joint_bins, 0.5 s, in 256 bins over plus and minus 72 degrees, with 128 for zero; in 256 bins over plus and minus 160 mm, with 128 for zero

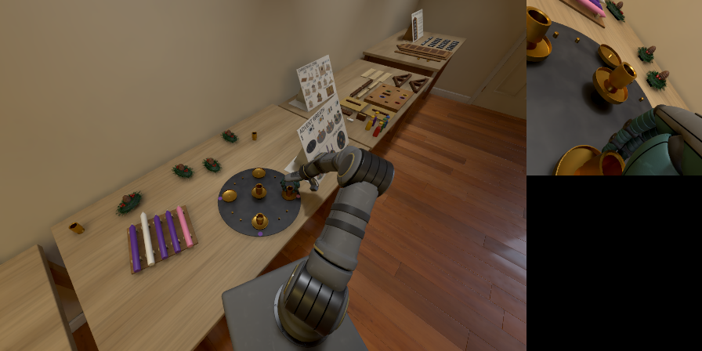R joints 55 52 23 89 29 44 -110, 479 -184 63, 0 1 -100, 66 75 1, 24, tips 14 20 104, 18 56 105, 4 57 105. Torso joints 594. Base. Head -22 48. Camera 12 128 765, 62 -25 -74, -37 -93 0

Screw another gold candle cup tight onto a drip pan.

147 126 165 163 167 31 169 28 128 128 128 128 128 128 128 129 129 128 128 128 128 128 128
